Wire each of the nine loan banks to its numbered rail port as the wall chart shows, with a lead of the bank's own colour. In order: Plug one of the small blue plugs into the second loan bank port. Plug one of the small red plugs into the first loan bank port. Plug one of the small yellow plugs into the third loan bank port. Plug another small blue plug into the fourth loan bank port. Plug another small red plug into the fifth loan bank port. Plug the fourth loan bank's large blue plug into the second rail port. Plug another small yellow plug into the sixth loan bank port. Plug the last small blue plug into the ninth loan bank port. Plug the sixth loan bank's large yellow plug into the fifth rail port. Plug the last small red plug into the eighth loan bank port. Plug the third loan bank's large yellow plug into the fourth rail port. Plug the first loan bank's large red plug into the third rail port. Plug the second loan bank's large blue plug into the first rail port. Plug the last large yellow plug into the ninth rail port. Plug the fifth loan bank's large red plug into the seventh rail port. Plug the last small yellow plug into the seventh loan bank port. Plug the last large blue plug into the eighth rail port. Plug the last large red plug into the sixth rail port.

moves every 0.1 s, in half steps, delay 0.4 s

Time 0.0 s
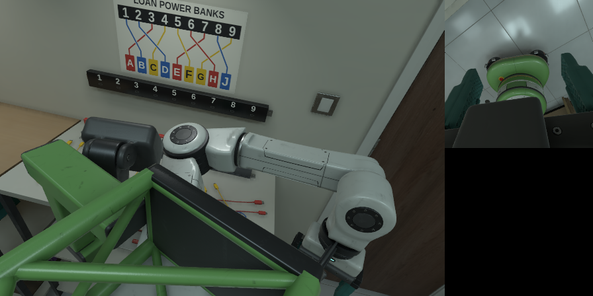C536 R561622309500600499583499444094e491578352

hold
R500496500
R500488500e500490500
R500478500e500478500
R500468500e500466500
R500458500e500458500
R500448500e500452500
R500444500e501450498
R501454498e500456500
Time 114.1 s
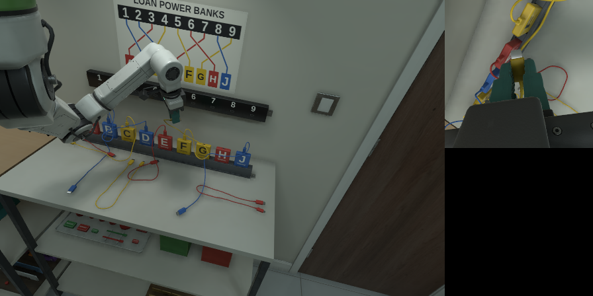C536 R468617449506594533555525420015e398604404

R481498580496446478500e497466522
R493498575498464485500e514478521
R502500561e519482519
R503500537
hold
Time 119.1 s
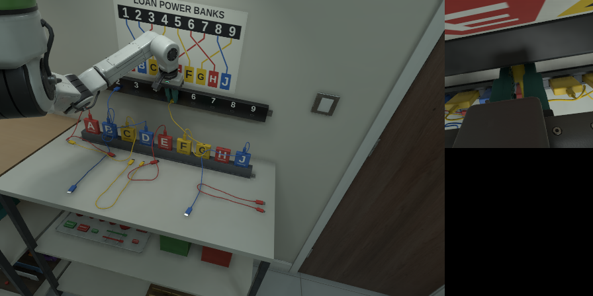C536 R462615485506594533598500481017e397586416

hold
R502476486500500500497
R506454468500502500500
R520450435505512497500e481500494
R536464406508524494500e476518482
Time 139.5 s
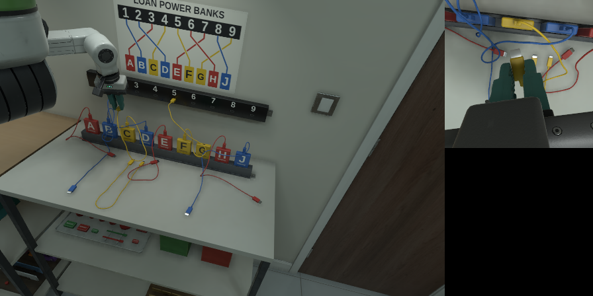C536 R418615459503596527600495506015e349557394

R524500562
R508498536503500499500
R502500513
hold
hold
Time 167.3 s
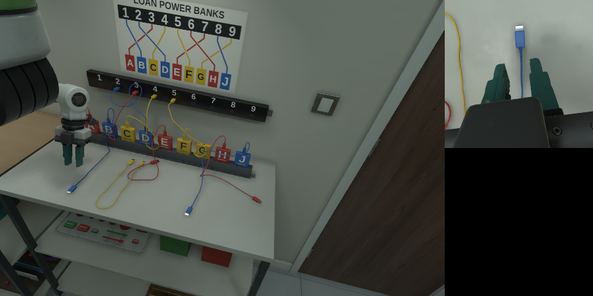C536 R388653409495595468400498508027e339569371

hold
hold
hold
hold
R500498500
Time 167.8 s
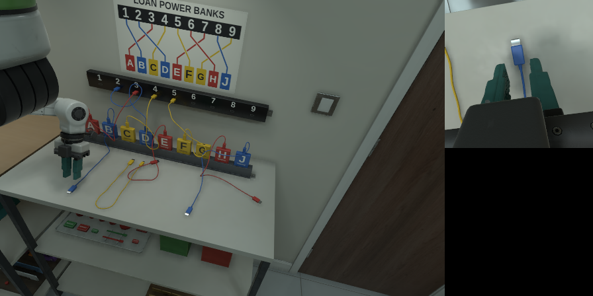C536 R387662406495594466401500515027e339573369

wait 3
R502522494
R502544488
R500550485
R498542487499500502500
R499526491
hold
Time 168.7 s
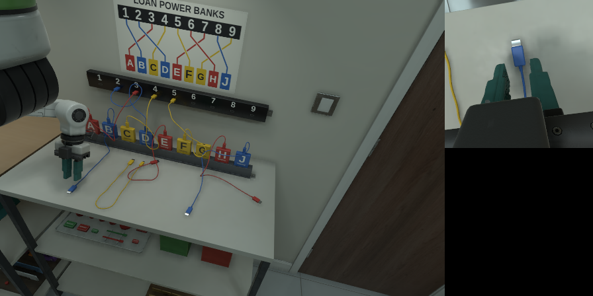C536 R387665405495594466401500515027e340574369

hold
R500498500500500500473
hold
hold
hold
hold
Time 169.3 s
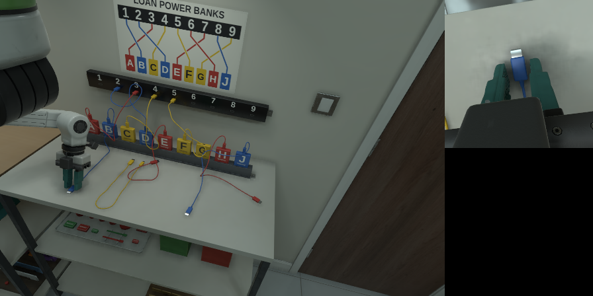C536 R387672403494594466401500515027e341579368

hold
hold
hold
R500476500e492480504
R499448504500496500500
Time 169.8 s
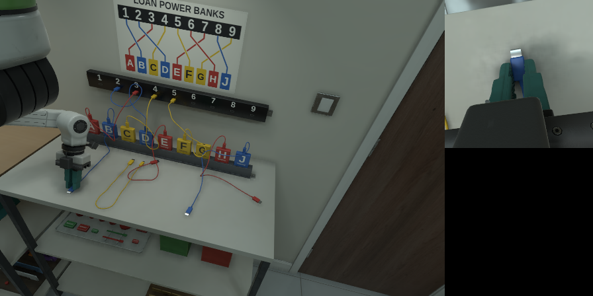C536 R387672403494594466401500515015e341579368

R495424517501480504500
R488416532503460511500
R483420547505446516500
R482428557507440517500
R482438564507438517500
R481446565507436517500
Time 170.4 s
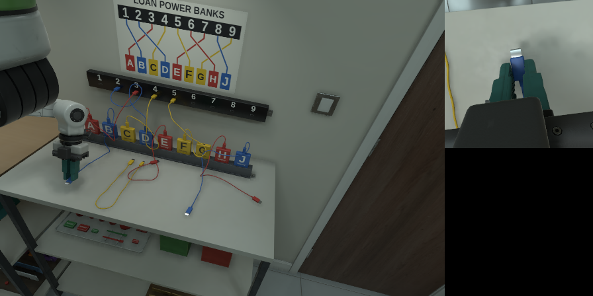C536 R386660406496594466400497505015e339573368

R480452563507434517500e502478520
R483456560510434516500e502476520
R484458558510434516500
R484458556510434514500
R485458554513434512500
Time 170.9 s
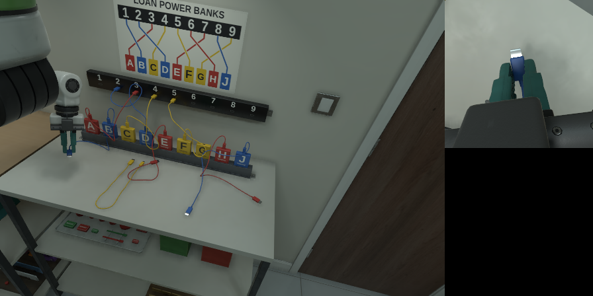C536 R381643421499596471415484451015e338566371

R488460553513434511500
R490460551513432511500e501480511
R491462549514432509500
R493462548515432507500
R494462551516432503500
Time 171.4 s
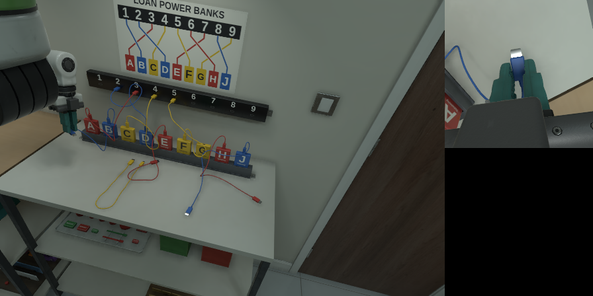C536 R377632437502598481461483410015e339561375

R496464553516434503500e503486511
R498468554515434500500
R499470556518434497500
R496472560518432495500
R497476564519434493500e508500515
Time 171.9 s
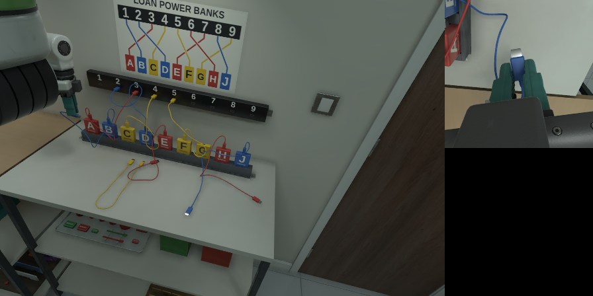C536 R375622450505600495522495403015e339558378

R497482570519436491500e511504518
R497492577518438489500e516510524
R496498580519440485500e519518527
R499502588519442485500e523518533
R501502590519448485500e529516541
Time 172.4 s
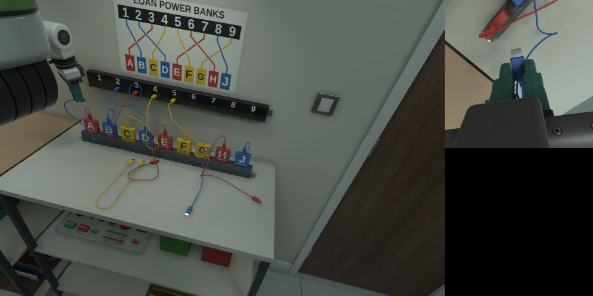C536 R375615466506599514574505433015e341557381

R506502580511468491500e534508546
R507500563505488497500e533502542
R505500537e521498526
R502500513e508498509
Re500498500
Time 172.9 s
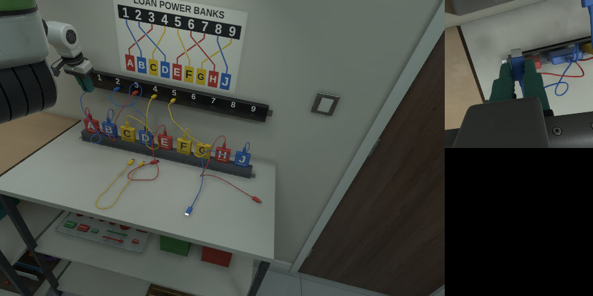C536 R375615489507595532598500478015e347561389

hold
hold
R506498508501498498500
R511496518
R510496520
R505498516
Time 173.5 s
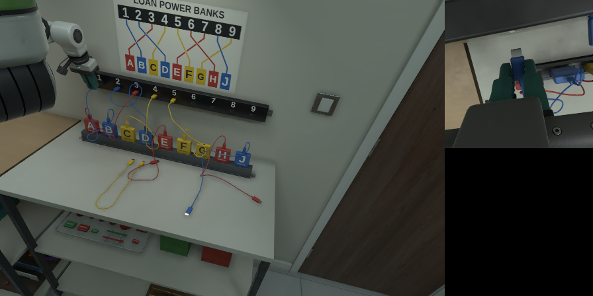C536 R376615495506594533598500481015e352560396

R502500513
R505500512
R503500516
R506500521503500499500
R505500523
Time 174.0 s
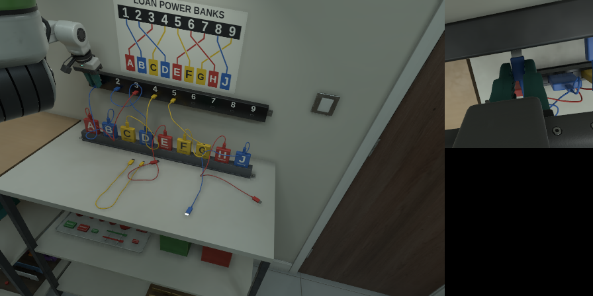C536 R378615499507594533598499481015e354560399

R505500518
R505500518
hold
R505500518
hold
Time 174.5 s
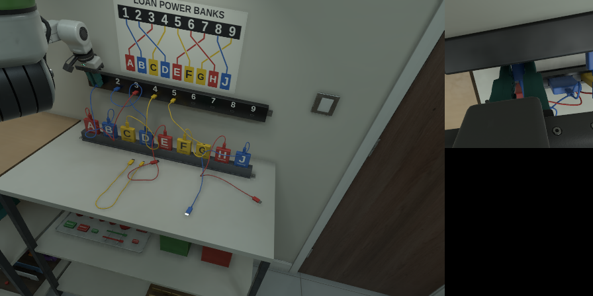C536 R378615501507594532598499482015e357560402

hold
R503500509
R502500501506500500512
hold
R502500501
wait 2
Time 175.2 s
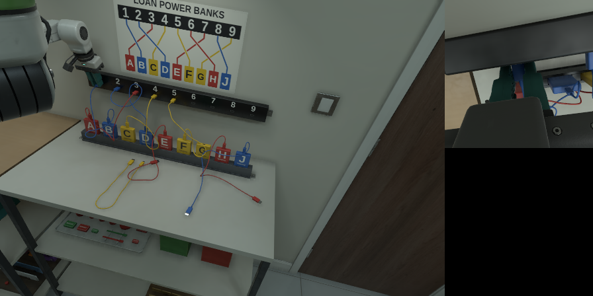C536 R378615501507595532598499482015e357560402

hold
hold
hold
hold
hold
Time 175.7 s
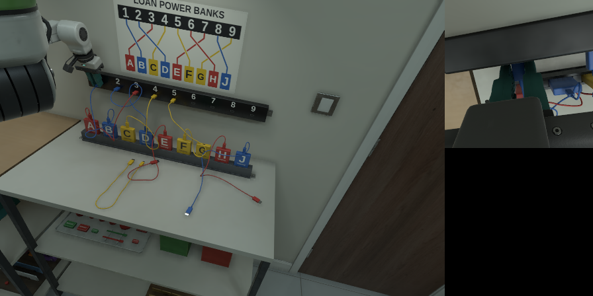C536 R378615501507594533598499482015e356560401

hold
R500476487
R501456471e475476480
R505450437497500503500e458470460
R511464405492502506500e450476444
R517484386488502505500e455504437
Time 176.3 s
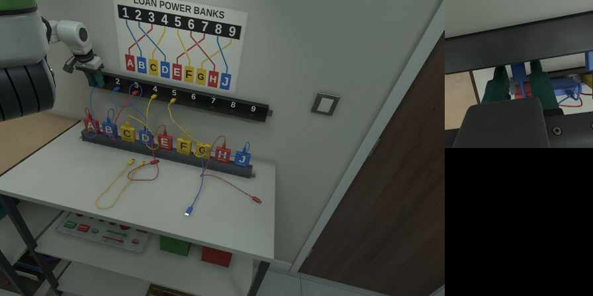C536 R378614501507594534598499482027e356560401

R523502381486502506500e463524438
R532520384484504505500e471522447
R541534391486508504500
R552550403489510501500
R564564417497510497500
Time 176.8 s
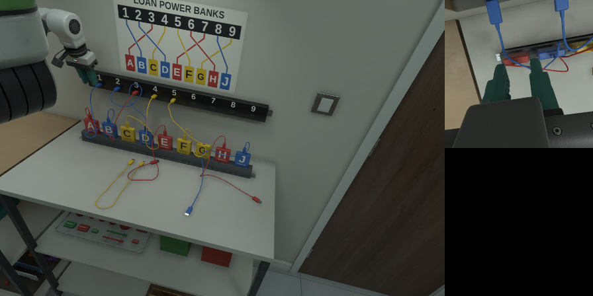C536 R381606480504596529598502481027e346556390

R572576432506508495500
R574580446513504493500e505564464
R577582455515500492500e510566468
R578584460514498494500
R575586461514496494500
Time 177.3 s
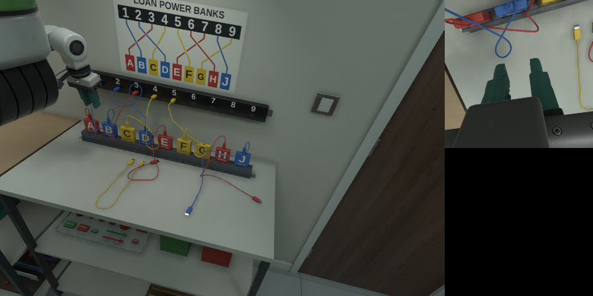C536 R393618455504597522596502474027e340565377

R572588464514496496500
R565594472514494496500
R556596482511496497500
R535582494e530546493
R517564505e520526502
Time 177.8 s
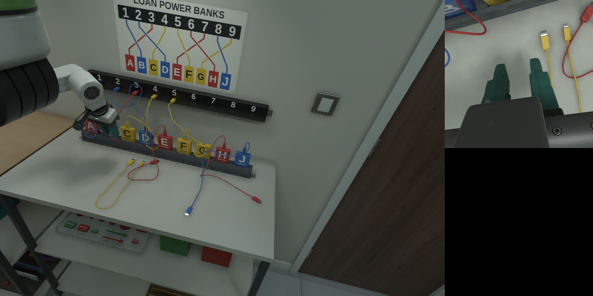C536 R413640443509593535597500475027e344583369

R505536506e510512503
Re504504501
hold
hold
hold
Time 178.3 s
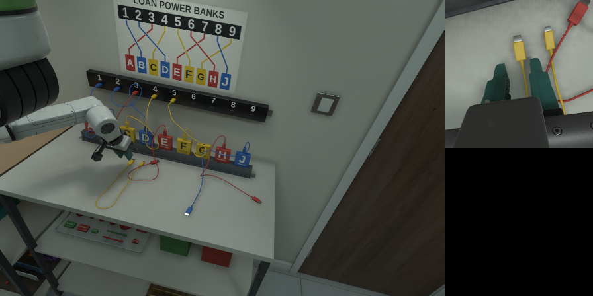C536 R423661440510591541597500477027e352598365

R503520511503498499500
R506542521
R507550523
R505542518502500501500
R503524511
hold
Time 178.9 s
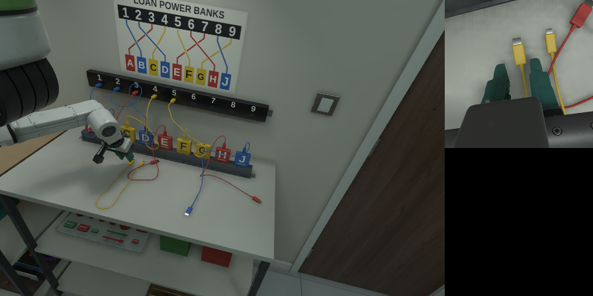C536 R424665442510590542597500478027e353600365

hold
R500498500500500500473
hold
hold
hold
hold
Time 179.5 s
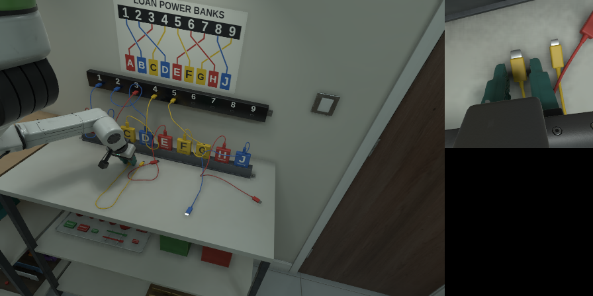C536 R425672445510590543597500478027e357603367

hold
hold
hold
hold
hold
R497478484
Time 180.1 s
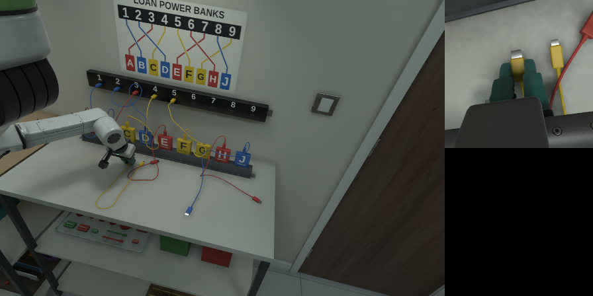C536 R425672445510590543597500478015e357603367

R495454469
R498420468
R510400476e477468507
R545402485e501480538
R581416490500500500500e530500564
R605434493500498500500e556516583
R613446496e574520591
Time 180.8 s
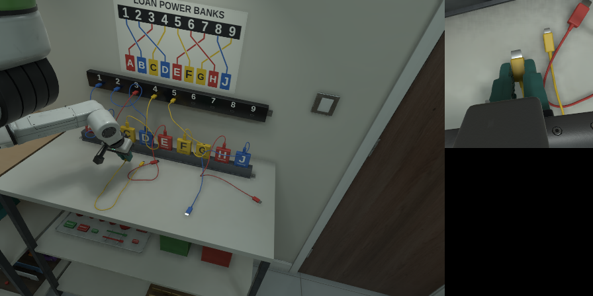C536 R424660440510590543598500478015e353601364

R616454497e586520592
R618456498e596514589
R619456496e603506587
R619456496e608498582
R619456496503498499500e613490575
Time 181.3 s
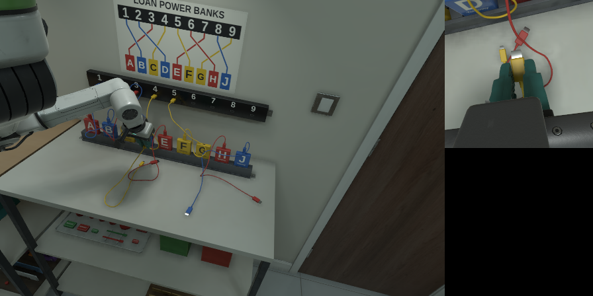C536 R447641437509590543598500478015e363600381

R619456496e617482568
R619456496e617474562
R619456496e612442571
R618458499e607414574
R618458506e611424554
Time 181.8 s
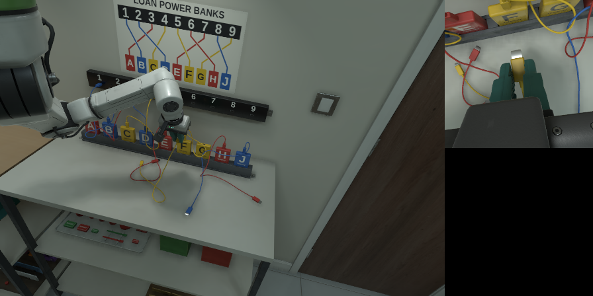C536 R479629436509590543598500480015e391601403

R619464516499500497500e613448527
R617470529e612458512
R611480548e601458505
R603490566e592460500
R590496581e583462495
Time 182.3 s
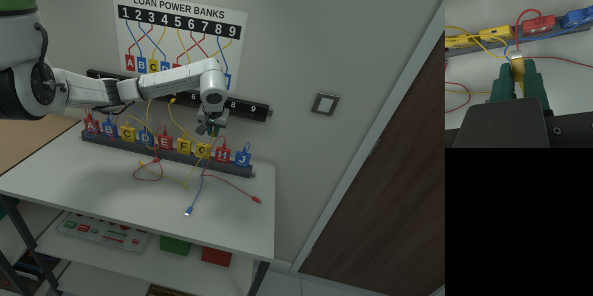C536 R510618435508590543598501480015e421586420

R577498589e576462492
R551498583503500499500
R526500569
R508500542
hold
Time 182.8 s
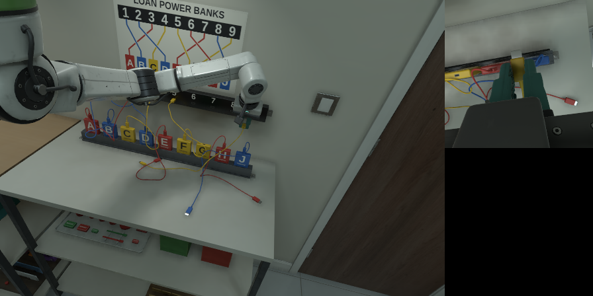C536 R537615450508590542598500480015e448575420

R497500503500500500500
hold
hold
hold
hold
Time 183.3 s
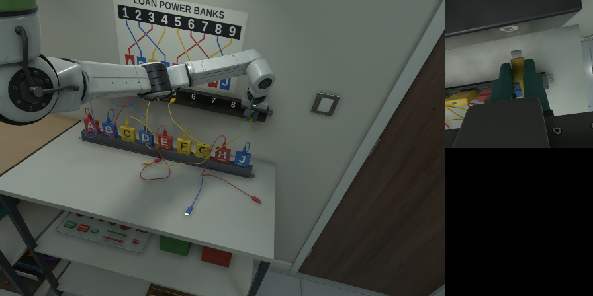C536 R543614462509590543598500480015e457569419

R497502501
hold
hold
hold
hold
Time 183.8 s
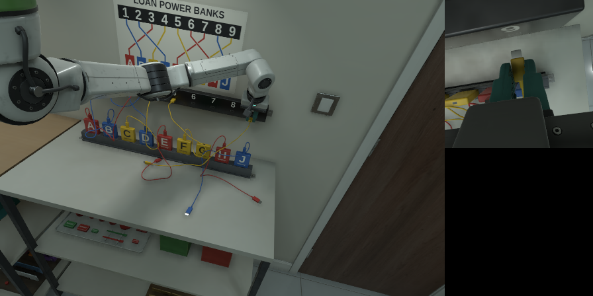C536 R543615462509590543598500480015e457569419

hold
hold
hold
hold
hold
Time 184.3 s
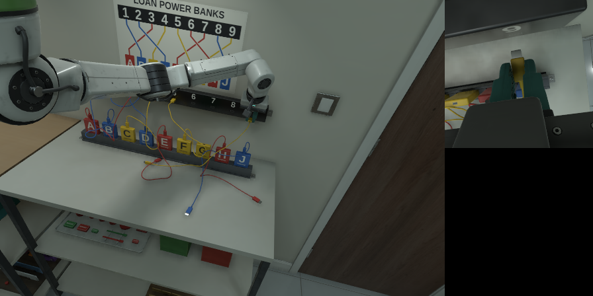C536 R543615462509590543598500480015e457570419

hold
hold
hold
hold
hold
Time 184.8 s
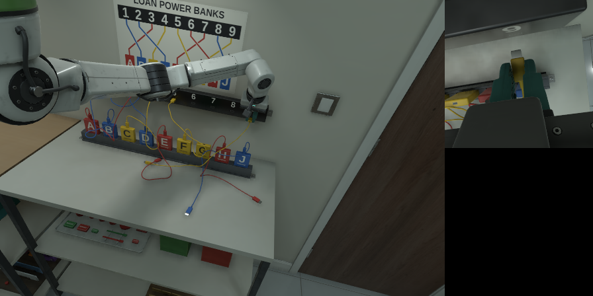C536 R543615462509590543598500480015e457570419

hold
hold
hold
hold
hold
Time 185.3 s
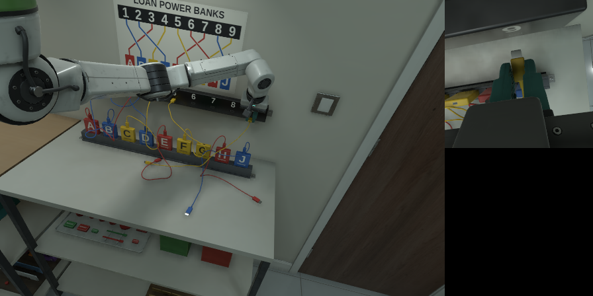C536 R543615462509590543598500480015e457570419

hold
hold
hold
hold
hold
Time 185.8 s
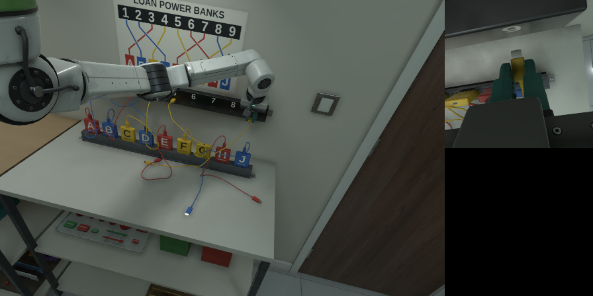C536 R543615462509590543598500480015e457570419

R500498500
R503498509
R507496517501500503500
R507498519
R506498514
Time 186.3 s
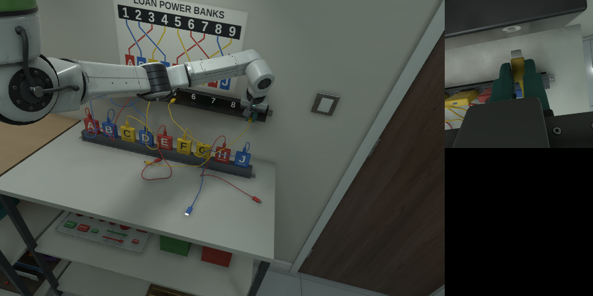C536 R543615462509590543598500480015e457570419

R502500513
R503498511
R502500515
R504500520
R503500524
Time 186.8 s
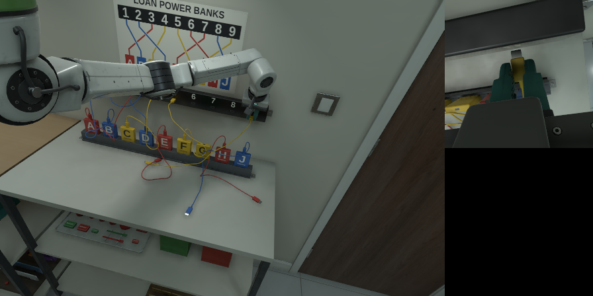C536 R544615466508590543598501480015e460568418

R503500524
R503500524
hold
hold
R499500508
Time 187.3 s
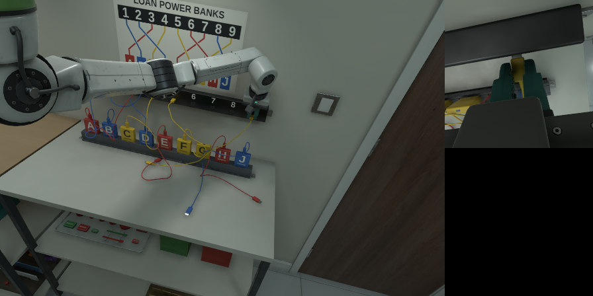C536 R545615468507591541598502481015e462566417

R499500502505500497512
R498500499
hold
hold
hold
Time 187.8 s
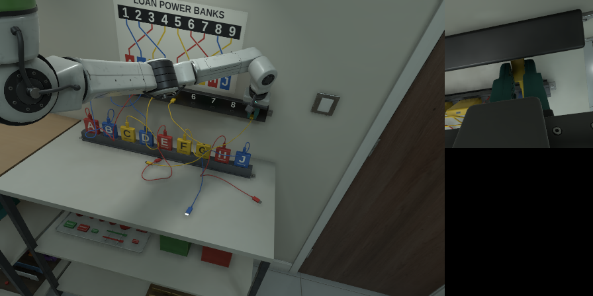C536 R545615469507590542598501481015e462566417

hold
hold
hold
hold
hold
R503498499
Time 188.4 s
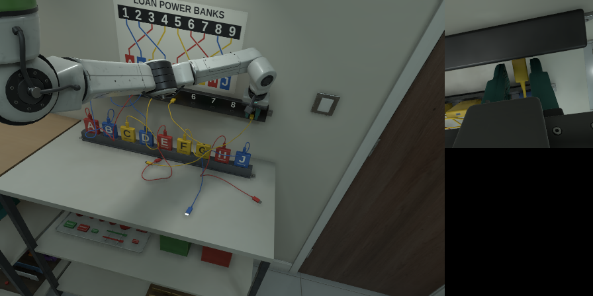C536 R545615469508590543598501481027e461567418

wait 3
R495478488
R486458470500502500500
R465454445498506499500e447502521
R444466426494508498500e421516523
R428482414492512498500e412532518
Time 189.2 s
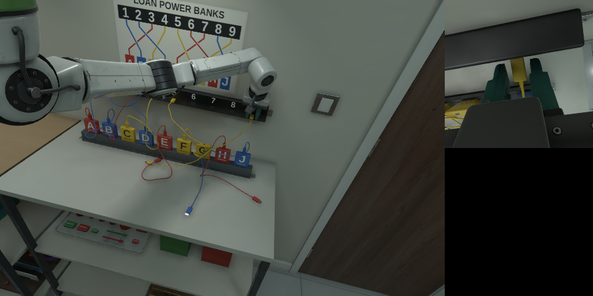C536 R545615469508590543598501481027e461567417

R421498410492514498500e411544510
R415512410492516498500e407550502
R411520415492516498500e405552495
R406528424492518498500e400556485
R403534436491518495500e395558475
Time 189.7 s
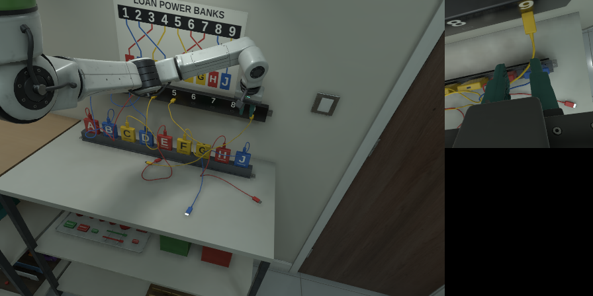C536 R534605454512591540597499475027e447570422

R400542445491518495500e386560464
R399550453492518493500e379562451
R399554462494520492500
R398556470494520492500
R398556472497518491500
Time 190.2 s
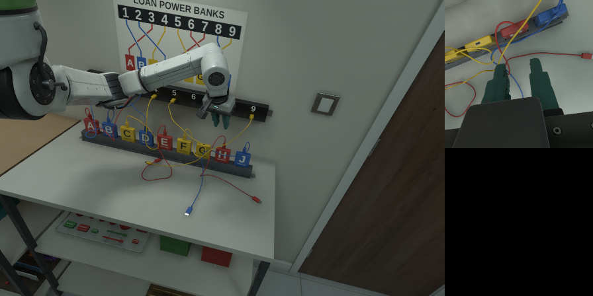C536 R511610434521592533591493460027e420584420

R399558474499516491500e378540394
R399560481504514495500e389524394
R400562491508510502500e402510400
R403566507508504509500e424498421
R410570526503500516500e444486451
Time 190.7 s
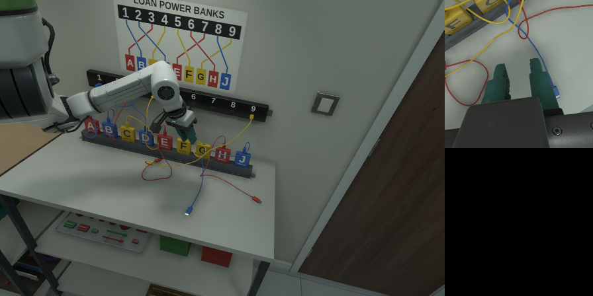C536 R484624425533591524582484446027e387600402

R421572551501496517500
R436570570501496517500
R455568582501498517500
R473562586500498515500
R489550574499498508500
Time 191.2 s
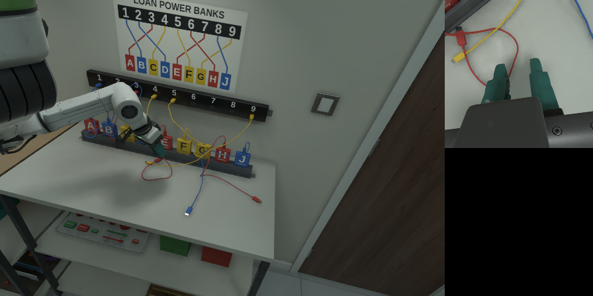C536 R459642425533591526579489439027e363602380

R501536557
R504518533
hold
hold
hold
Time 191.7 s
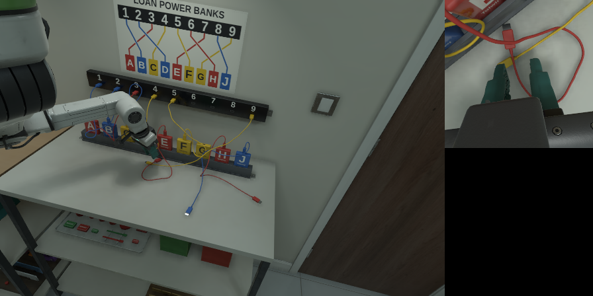C536 R448659445520594527581499441027e366601385

hold
R506520506
R512540514
R514548515
R511542512502498501500
R506526506e510506503
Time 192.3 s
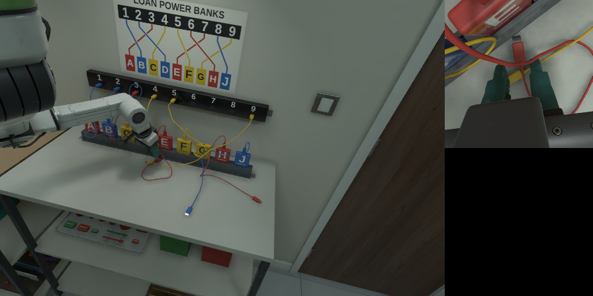C536 R449661449520594527581500441027e368601387

hold
hold
R500500500500500500473
hold
hold
